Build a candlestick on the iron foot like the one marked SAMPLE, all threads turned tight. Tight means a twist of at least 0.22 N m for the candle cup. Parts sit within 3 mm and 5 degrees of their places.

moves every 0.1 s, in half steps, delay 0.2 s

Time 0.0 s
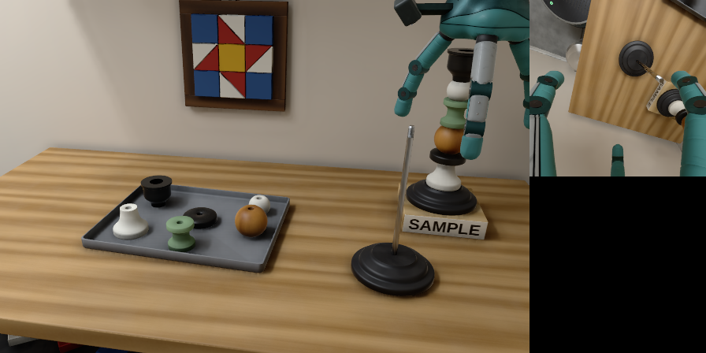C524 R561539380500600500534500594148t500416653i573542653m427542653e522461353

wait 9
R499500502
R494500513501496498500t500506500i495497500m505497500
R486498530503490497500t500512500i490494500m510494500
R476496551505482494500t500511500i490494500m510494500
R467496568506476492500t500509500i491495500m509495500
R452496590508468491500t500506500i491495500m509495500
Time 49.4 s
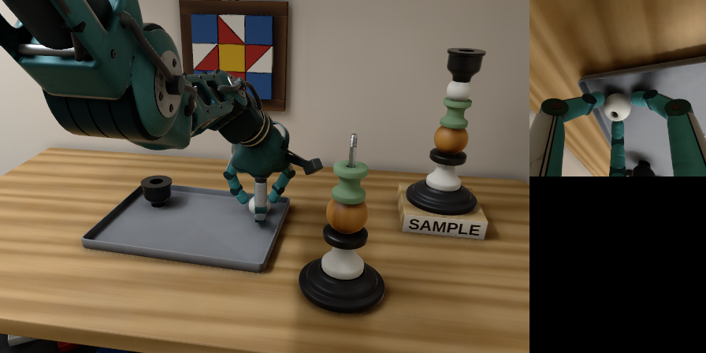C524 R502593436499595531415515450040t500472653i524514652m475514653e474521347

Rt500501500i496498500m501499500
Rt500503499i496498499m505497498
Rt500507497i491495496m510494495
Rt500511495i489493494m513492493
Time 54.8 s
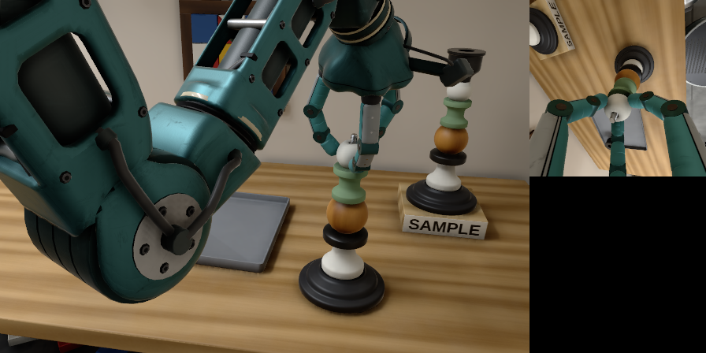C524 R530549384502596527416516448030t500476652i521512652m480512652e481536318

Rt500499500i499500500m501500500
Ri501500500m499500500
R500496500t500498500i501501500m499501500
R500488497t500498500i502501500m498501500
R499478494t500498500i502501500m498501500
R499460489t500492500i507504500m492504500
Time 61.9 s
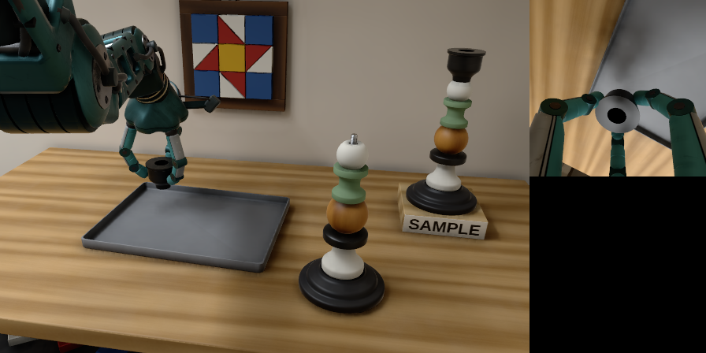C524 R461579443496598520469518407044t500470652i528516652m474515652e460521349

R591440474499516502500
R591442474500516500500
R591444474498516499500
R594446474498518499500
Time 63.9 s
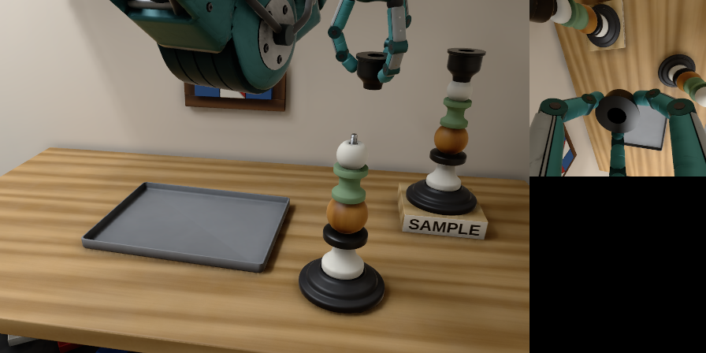C524 R543530420506598520427518434044t500470652i528516652m474515652e496511349

hold
B499500500
B491500500
B477500500
Ri486492494 B461500500
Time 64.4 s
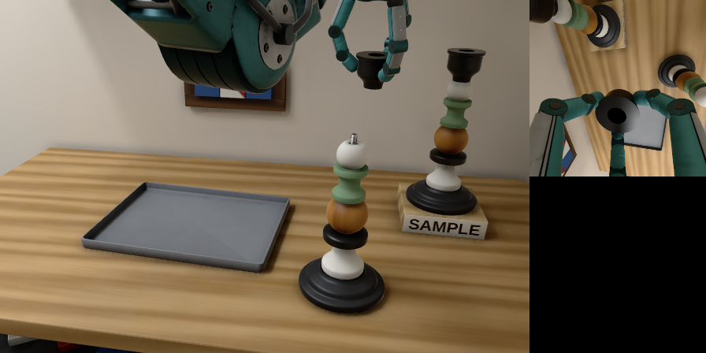C524 R543530420506598520428518434044t500470652i528516652m474515652e496511349

B449500499
B443500499
B444500499
B450500500
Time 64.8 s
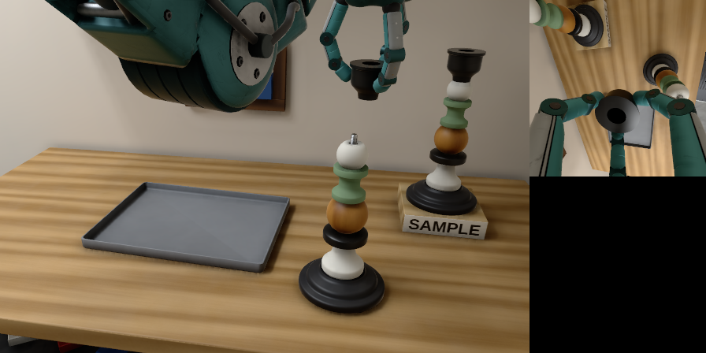C524 R537531404506598520427518434044t500470652i527516652m474515652e492511335

B462500500
R504506511 B478500500
hold
hold
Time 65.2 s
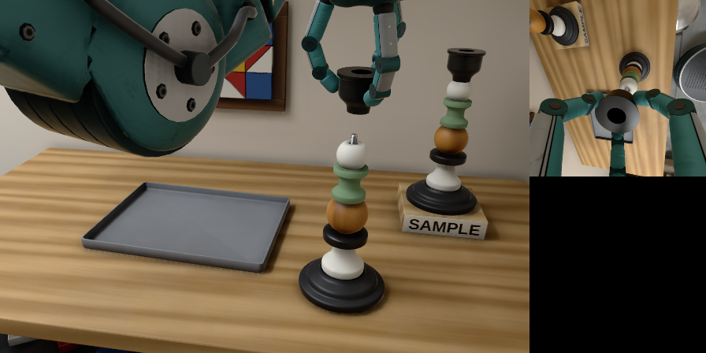C524 R531529384506598521427519434044t500470652i527516652m474515652e485511316

hold
hold
hold
R498496493500500500500
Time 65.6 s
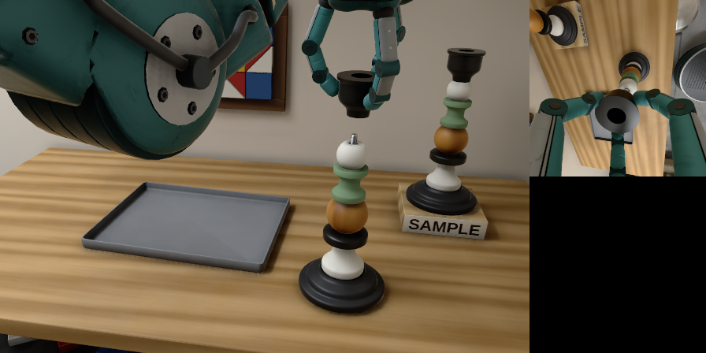C524 R531531386506598520427518434044t500470652i527516652m474515652e484511314

hold
hold
hold
R500502503
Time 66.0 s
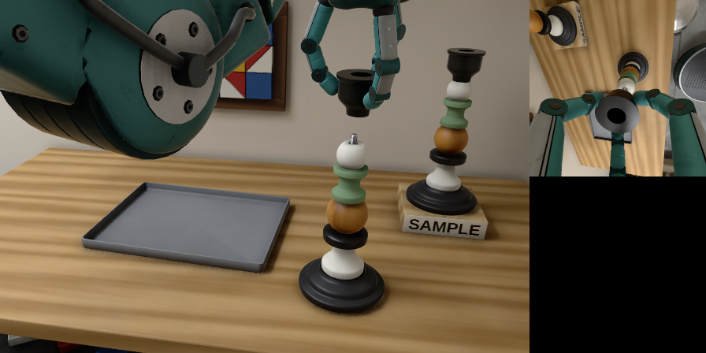C524 R531530384506598520427518434044t500470652i527516652m474515652e484511314

R496502502497500500500
R494504501496500499500
R496508502496500499500
R499512502
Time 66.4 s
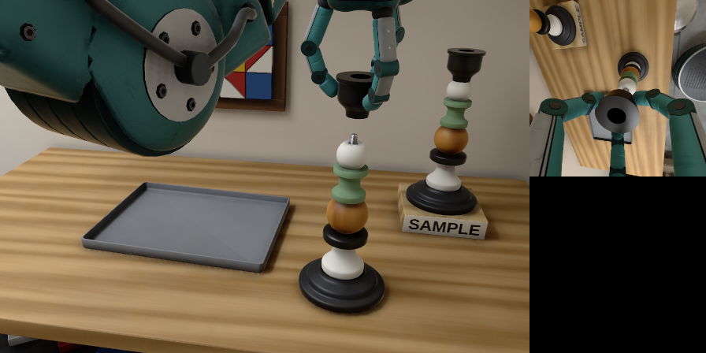C524 R531531385506598519427517433044t500470652i527516652m474515652e484511314

R502512501
R501512498
R501510498
R500510500
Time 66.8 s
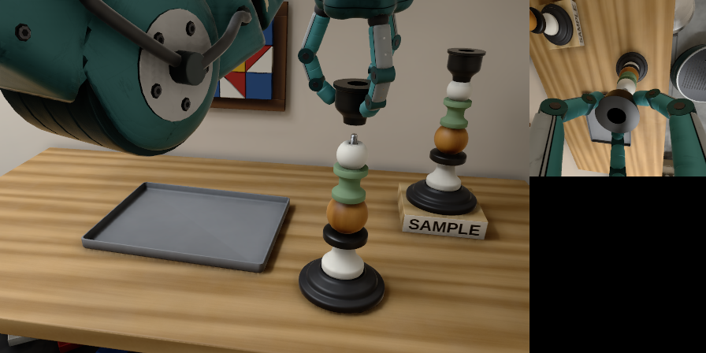C524 R530533385506598517427516433044t500470652i527516652m474515652e483511315

R500512500
R500512500
R500512500
R500512500
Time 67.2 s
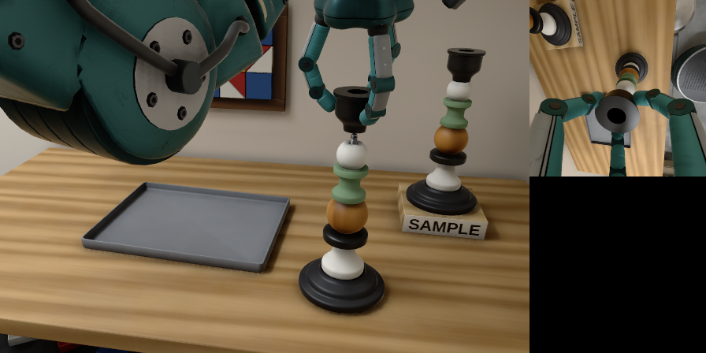C524 R530535385506598517427517433044t500470652i527516652m474515652e483512314

R498512499
R498512499
R500510503
R500506503
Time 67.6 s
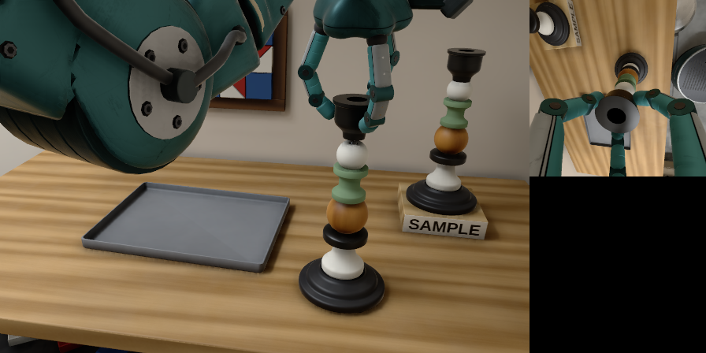C524 R530538385506598517427517433044t500470652i527516652m475515652e483513313

R499500502
hold
hold
hold
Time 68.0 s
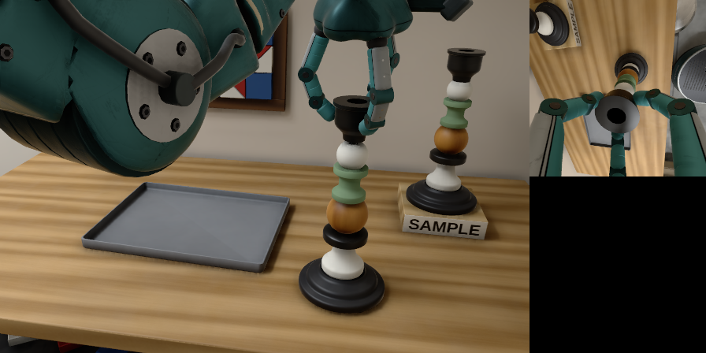C524 R530538385506598517427517433044t500470652i527516652m475515652e482513313

hold
hold
R500502503500502500500
R499504502500512500500
R497506503499552502500
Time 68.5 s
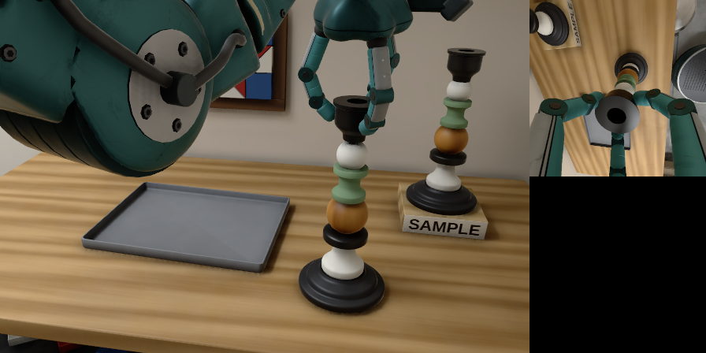C524 R530538385506598517427517433044t500470652i527516652m475515652e482513313

R497506503499592502500
R497506503500614500500
R499504504498614499500
R499504504498590499500
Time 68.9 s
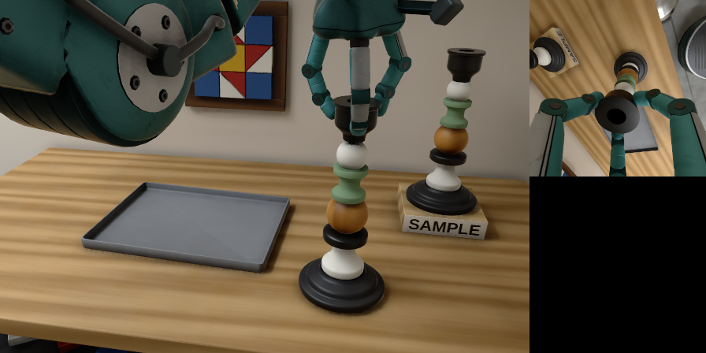C524 R530538385512598513406516471043t500470652i527516651m475515652e480511317

R500504503498566499500
R500504503500552500500
R500504503500550500500
R500504503500544500500
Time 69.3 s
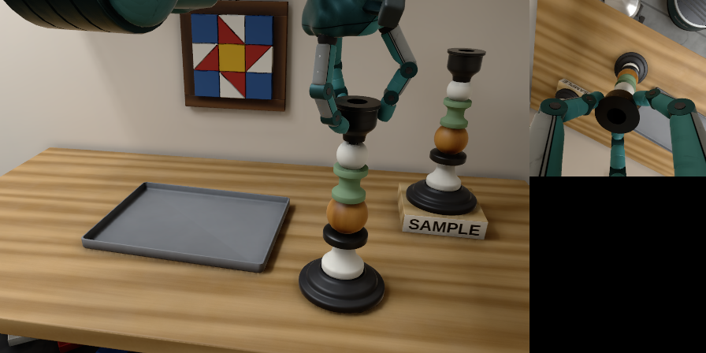C524 R531538385518598504406516529043t500470652i527516651m475515652e478498328

R500504503498526499500
hold
R499504502500502500500
hold
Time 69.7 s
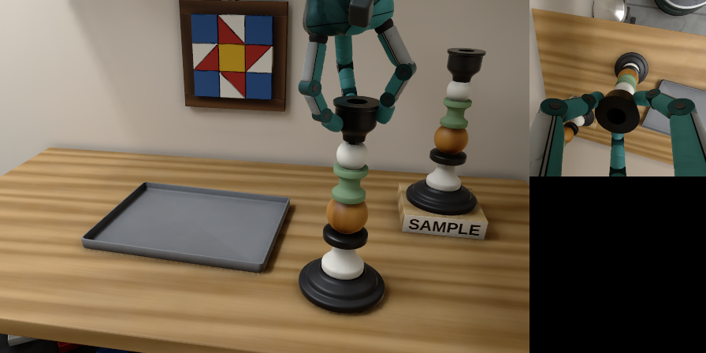C524 R531538385519598499416517551043t500470652i527516651m475515652e480484334

hold
R499504502499496502500t500507498i491495497m509495497
R500504503500490503500t500502500i498499500m502499500
R502504501503472505500t500499500i501500500m499500500
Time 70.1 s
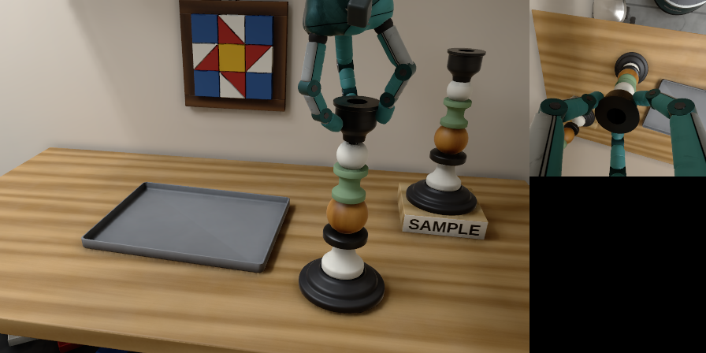C524 R531538385519598499416517552043t500470652i527516651m475515652e480484334

R500504500505454509500t500499500i501501500m499501500
R501504498507444511500t500498500i501501500m498501500
R503500500506432515500i502501500m498501500
R503498497505418519500t500498499m498501500
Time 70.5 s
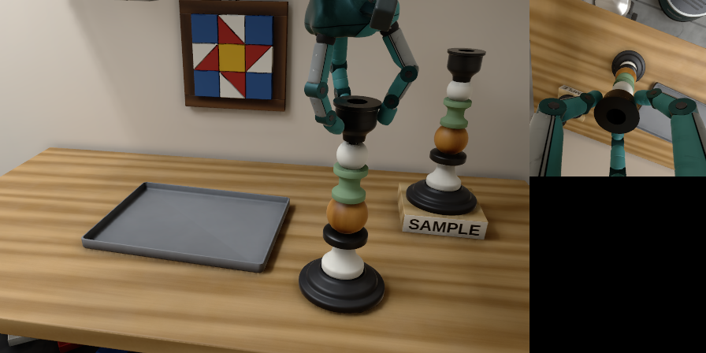C524 R530538385513599505406511531048t500468653i529517652m473515652e479493329

R505498497503410521500
R505500497501406521500m498501500
R504498501498406522500t500499500i499500500m498501500
R505498504493408521500
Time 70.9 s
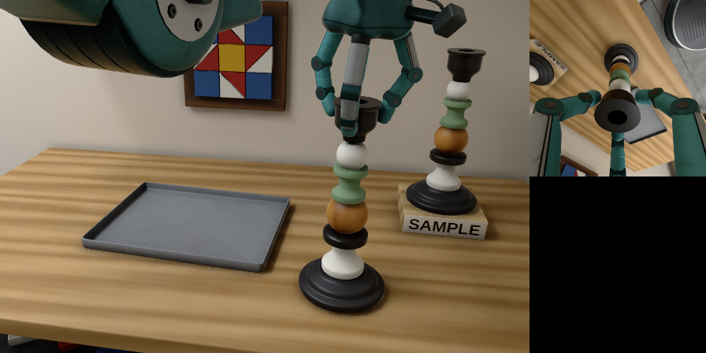C524 R530538385495599510404497473052t500466652i531518652m472516652e484503321

R503500503496434515500
R502500501499468507500
R498500499i501500500
hold
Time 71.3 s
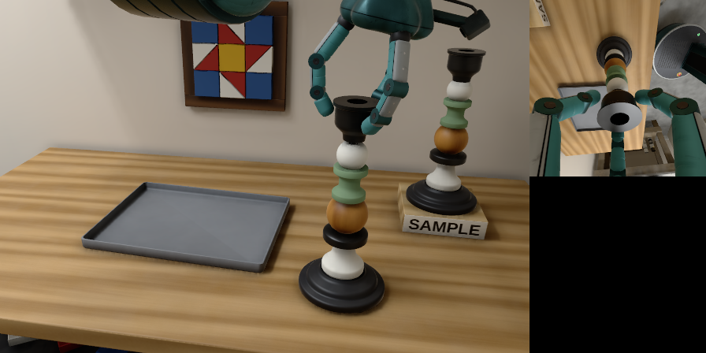C524 R531538385479598499433485428053t500465652i530517652m470517652e493495321

Rm501500500
Rt500504500i497498500m504498500
hold
Rt500504500m504498500
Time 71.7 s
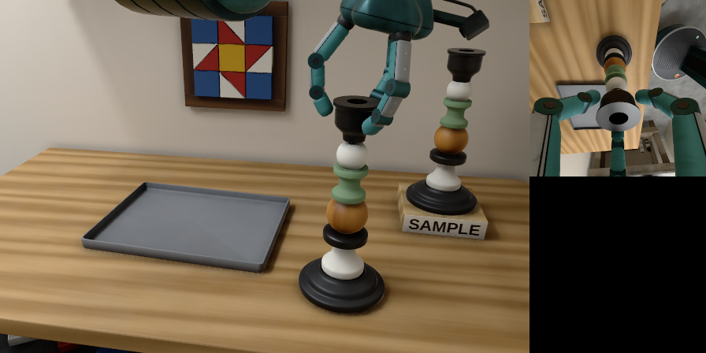C524 R531538385479598500434485427053t500465652i530518652m470517652e493495321

Rt500501500i500500501m501500499
Rt500503499i495497499m506496498
Rt500508498i489494497m511494496
Rt500511497i486492495m515492495
R500500500500502500500
R500500500500532500500
R500500497499574502500t500509497
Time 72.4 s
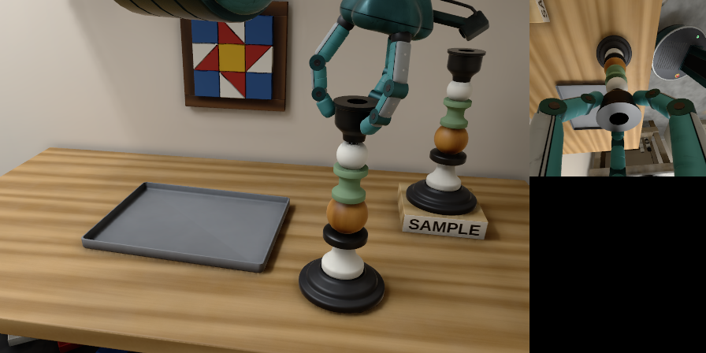C524 R531538385479598500433485427045t500470652i527516652m473515652e493495321

R498500496499602502500
R498500496498610499500
R497500497498612499500
R497500497500612500500
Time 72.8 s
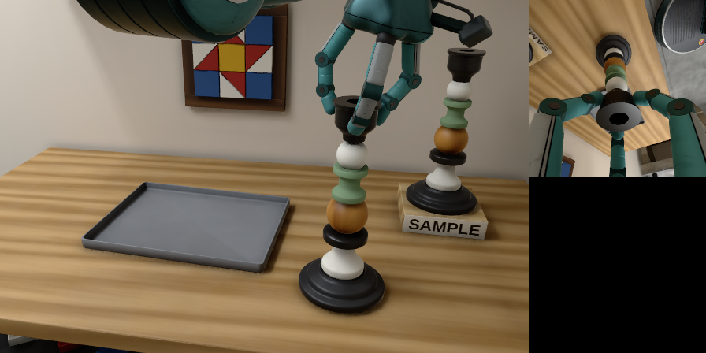C524 R531538385481598510405485471045t500470652i527516652m473515652e490498321

R496500499500612500500
R496500499499612502500
R494500501499606502500
R494500501500598500500
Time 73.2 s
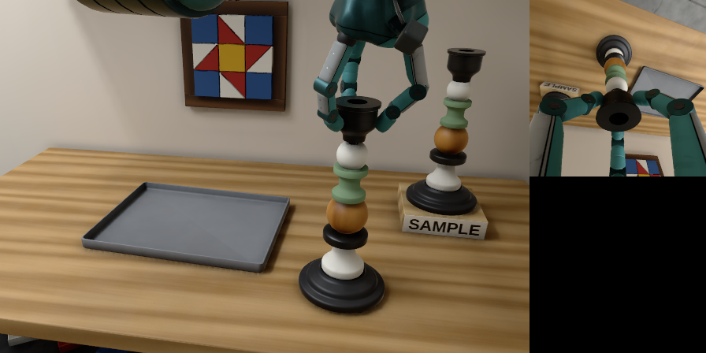C524 R531538385495598520414485549045t500470652i527516652m474515652e487495325

R494500501500580500500
R497500500500546500500
hold
hold
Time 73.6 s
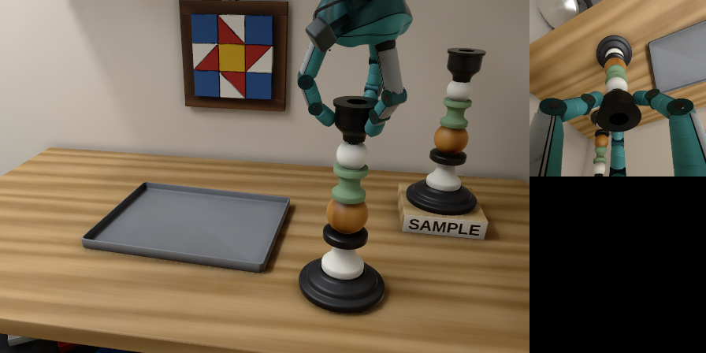C524 R531538385508598519460486590045t500470652i527516652m473515652e487482331

R497500500502496501500t500508497i489494496m511494496
R497500500502486501500t500503499i495497499m505497499
R499500502502454501500t500499500i501500500m499500500
R500500500502418501500t500499500
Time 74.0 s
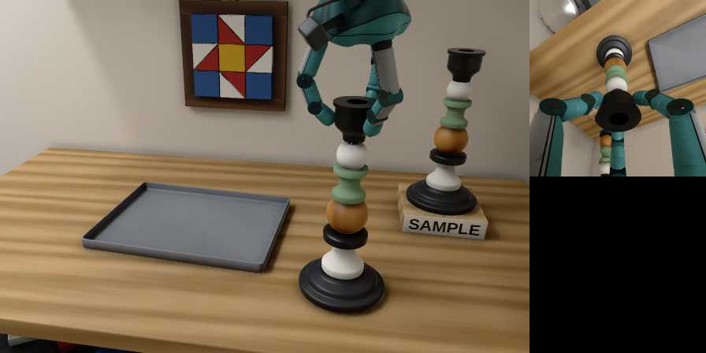C524 R530538385508598519461485591045t500469652i527516652m473515652e487479332

R503500500500398500500t500499500i502501500m499501500
R504500501501392498500t500499500i503502500m498501500
R503500503500392500500t500499500i502501500
R503500503500392500500t500499500
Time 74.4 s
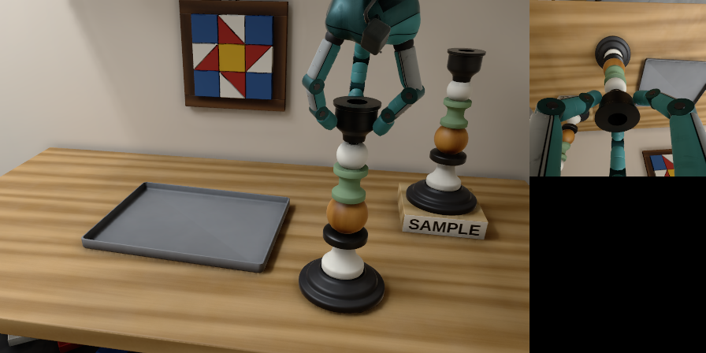C524 R530538385496598520418485555049t500467652i528516652m471517653e487491327

R504498501501392498500
R502500501501392498500
R502500501500392500500m499501500
R502500501500396500500i501500500
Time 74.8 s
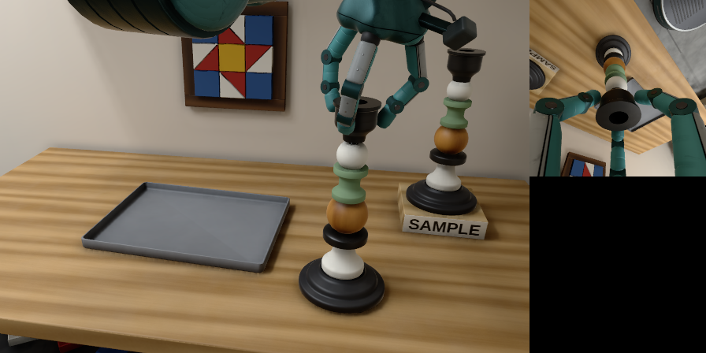C524 R530538385483598511403485481052t500466652i530517652m470517653e489497322

R504500501503432500500t500499500
R502500501502472501500
hold
hold
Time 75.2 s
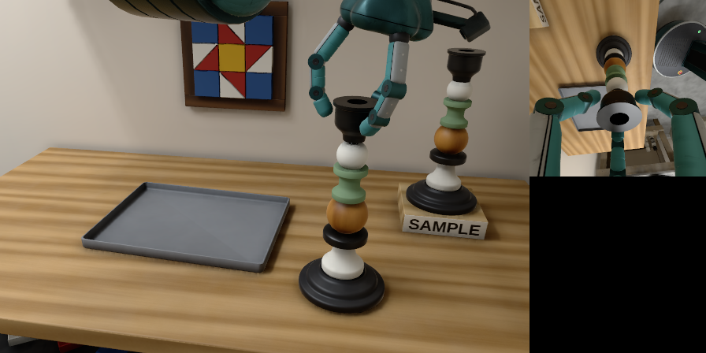C524 R531538385479598500431485430053t500465652i530517652m470518653e493495321

hold
hold
Rt500505500i496498500m505497500
hold
Rt500505500i496498500
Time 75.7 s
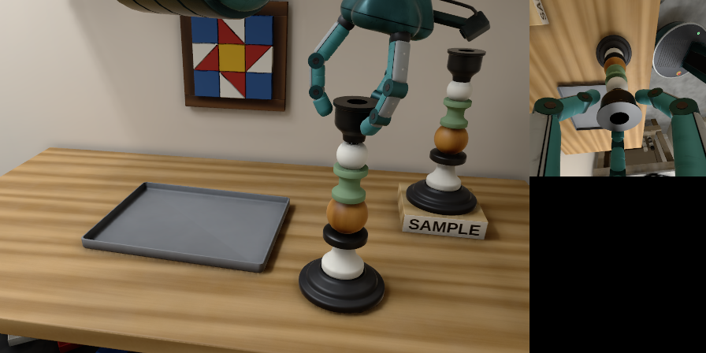C524 R531538385479598500431485429054t500465652i530517652m469518653e493495321

Rt500501499i498499499m503498499
Rt500505498i493496497m508496497
Rt500509496i487493495m513493494
R500500500500520500500t500510497i487492495m513492494
R500500497500562500500
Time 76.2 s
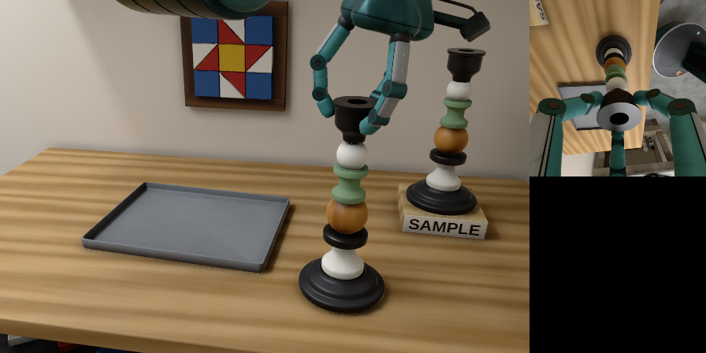C524 R531538385479598500431485429045t500469652i527516652m474515652e493495321

R498498496500596500500m512493495
R498498496498608499500
R497498497498610499500
R495498496500612500500
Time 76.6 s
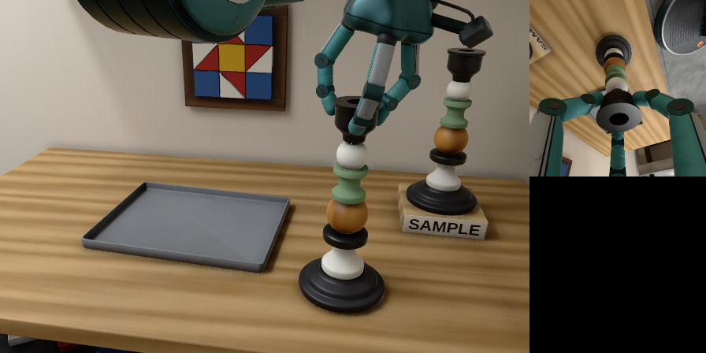C524 R531538385481598510406485469044t500470652i527515652m474515652e491498321

R494498498500612500500
R496500499500610500500
R494498501500604500500
R494498501500596500500
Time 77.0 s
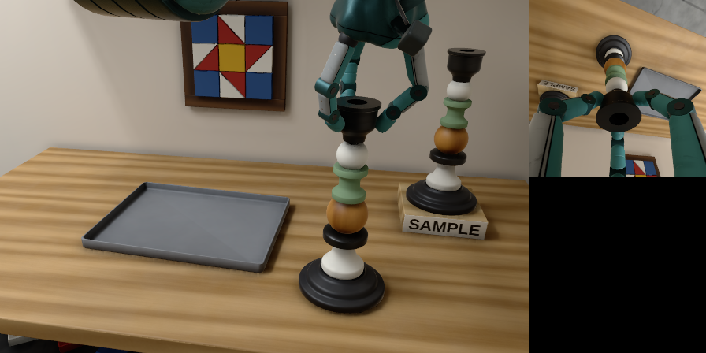C524 R531538385494598520412485546044t500470652i527515652m474515652e487496325

R496500502499586502500
R496498502500558503500
hold
R497498500500504500500
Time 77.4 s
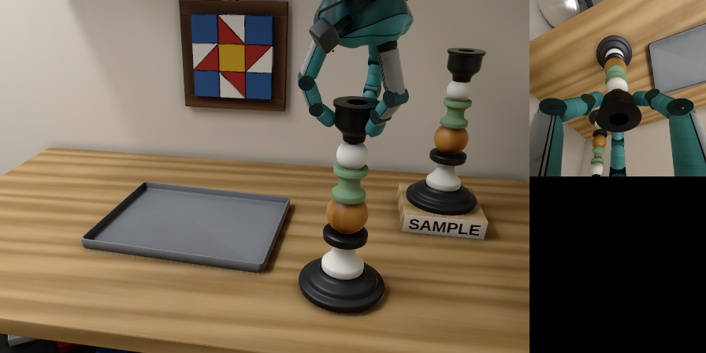C524 R531538385508598519459486590044t500470652i527515652m474515652e487482331

hold
hold
R497498500502496501500t500508497i490494496m510494496
R497498500502488501500t500503499i496497499m504497499
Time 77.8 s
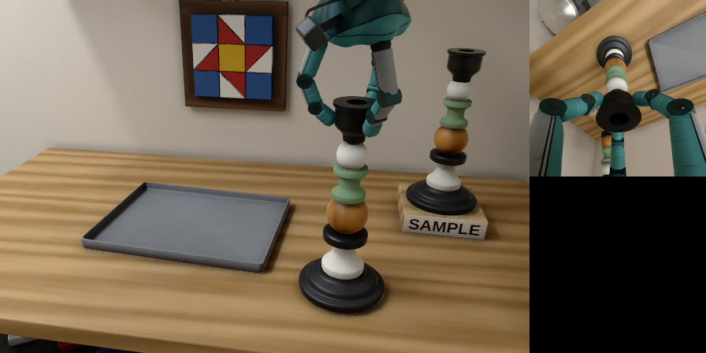C524 R530538385509598518464486592044t500470652i527515652m474515652e488477332

R500498500502458501500t500499500i501500500m499500500
R500500500502424501500t500499500
R500500500503402500500t500499500i502501500m499501500
R502500501501394498500t500499500i502501500m499501500
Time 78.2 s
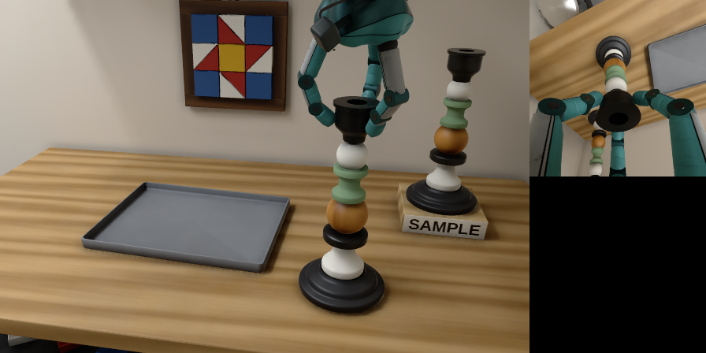C524 R530538385504598520447485583046t500468652i527516652m473516652e487482331

R503500503501392498500
R503500503500390500500
R504502501500390500500
R504500501501390498500
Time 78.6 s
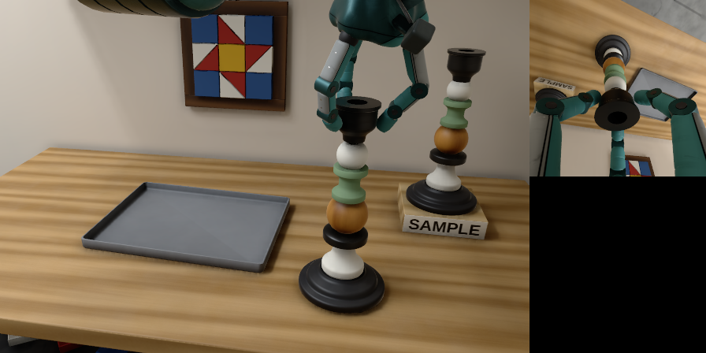C524 R530538385489598518404485524050t500466652i529517652m471516652e487495325

R503500500501392498500
R502500501500394500500t500499500m499501500
R502500501500422500500
R502500501503464500500i501500500
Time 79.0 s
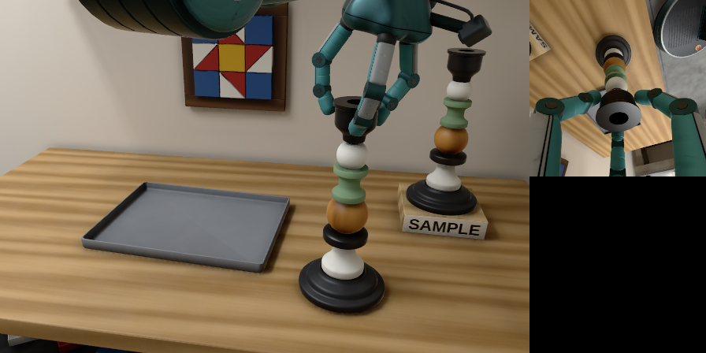C524 R530538385480598505415485449050t500466652i529517652m471517652e491497321

Rm499501500
Rt500499500
hold
hold
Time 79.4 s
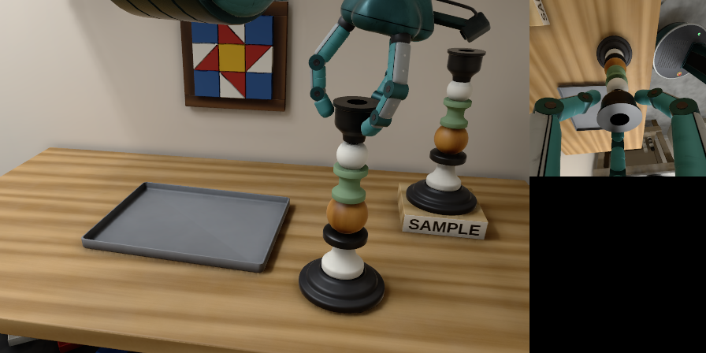C524 R531538385479598500431486429052t500465652i530517652m470517652e493495321

Rt500504500i498499500m503498500
Ri497498500m504497500
Rt500504500
Rt500503500i497498500m503498500
Rt500502499i497498499m504498498
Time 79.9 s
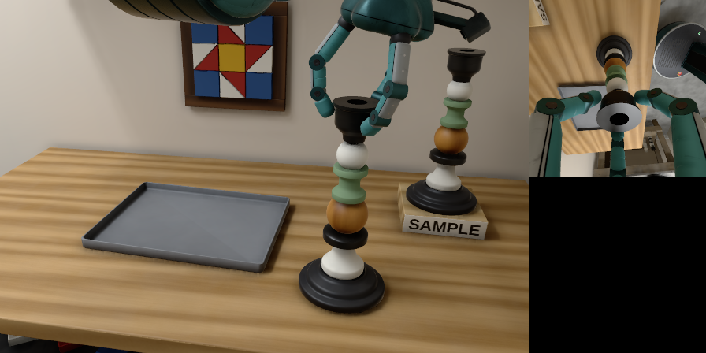C524 R531538385479598500431486429049t500468652i529517652m472516652e493496320

Rt500506498i492495497m509495496
Rt500510496i487492495m514492494
hold
R500498500500512500500t500509497
R498498499499552502500
R498498496499590502500
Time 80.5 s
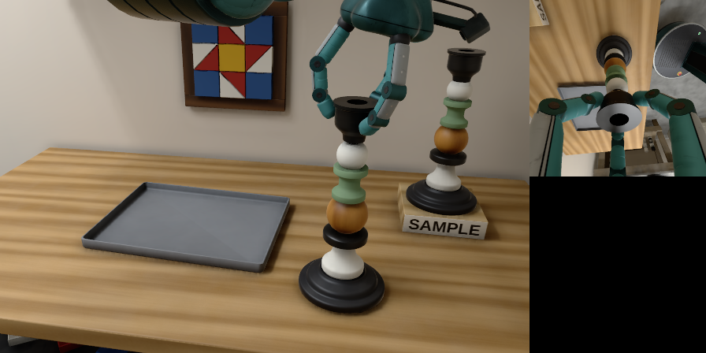C524 R531539385479598500430485430044t500470651i527515652m474515652e493496320

R498498496500608500500
R495498496498610499500
R495498496500610500500
R496498499500610500500
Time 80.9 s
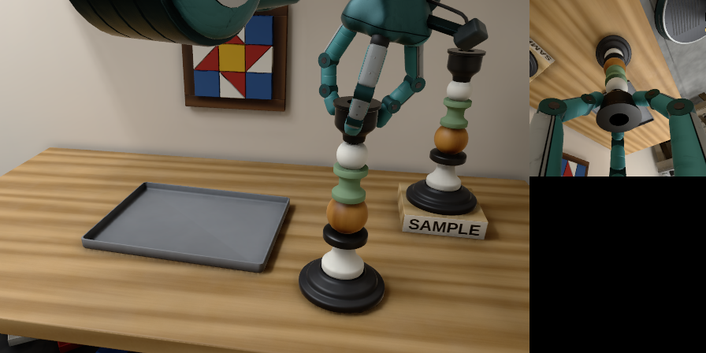C524 R531539385483598513402485484043t500470651i527515652m474515652e490498321

R494498501500608500500
R494498501499606502500
R494498501499598502500
R494498501500588500500
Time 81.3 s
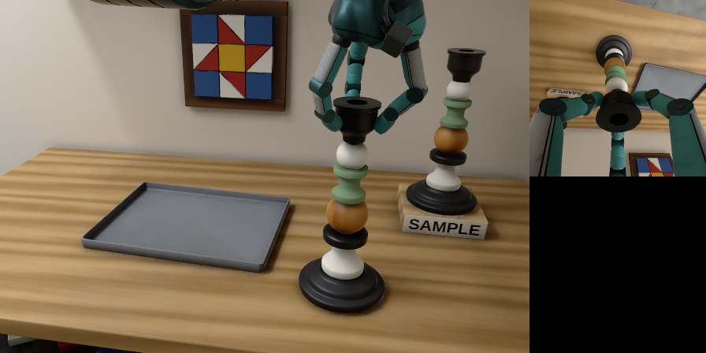C524 R531539385497598521420485558043t500470652i526515652m474515652e486494326

R496498502500562500500
R497498500500530500500
hold
hold
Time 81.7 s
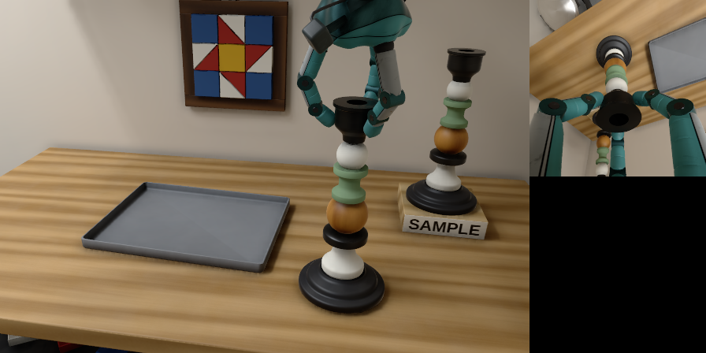C524 R531539385508598519461486591044t500470652i526515652m474515652e487481331

R497498500502498501500t500506498i492495497m509495497
R497498500502488501500t500502499i498499499m503498499
R499498502502454501500t500499500i501500500m499500500
R502498501500418500500t500499500i501501500m499501500
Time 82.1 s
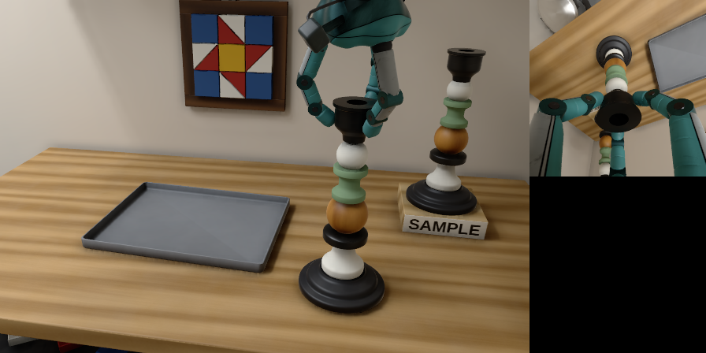C524 R530539385508598519461485591044t500470652i527515652m474515652e487479331

R502500501500396500500t500499500i502501500m498501500
R503500500501390498500
R503500500501390498500
R504502501500390500500
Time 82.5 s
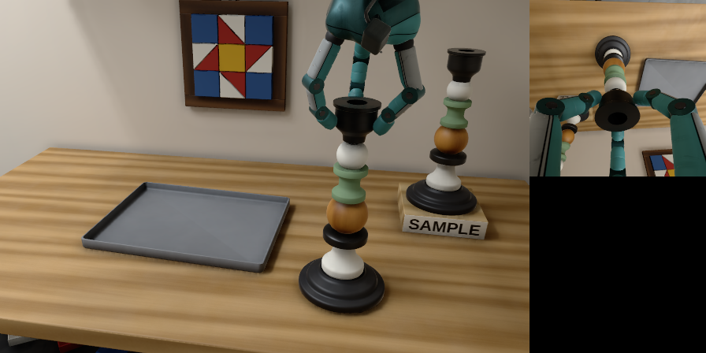C524 R530538385495598520417485554049t500467652i528516652m472516652e487491327

R503500503500392500500
R502500501500392500500
R502500501501392498500
R502500501500396500500
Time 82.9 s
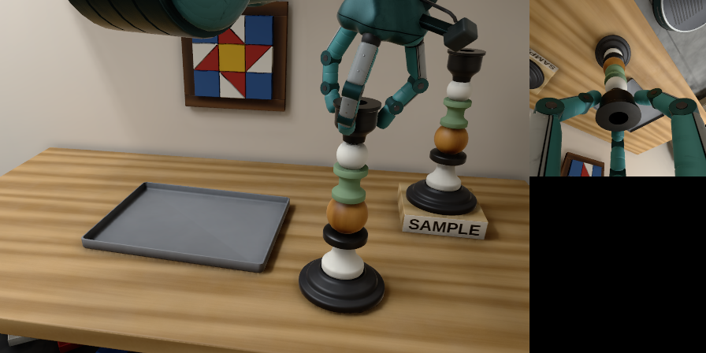C524 R530538385482598511403485480050t500467652i529517652m471517652e489497322

R502500501502430501500
R502500501503472500500t500499500m499500500
Ri501500500m499501500
R498500499500500500500t500498500
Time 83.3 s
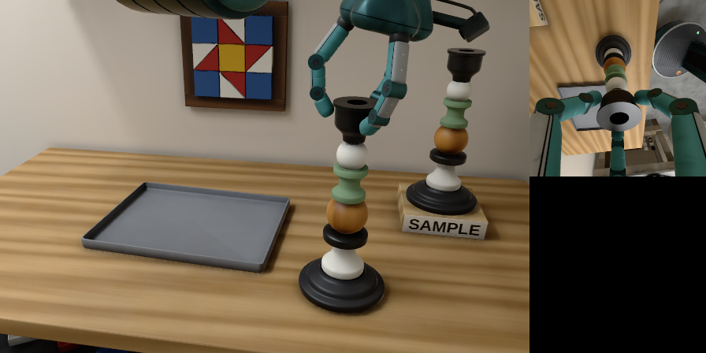C524 R531538385479598499432485428050t500467652i529517652m471517652e493495321

hold
hold
Rt500501501i499500501m501499501
Rt500504501i497498501m504498501
Rm504498500
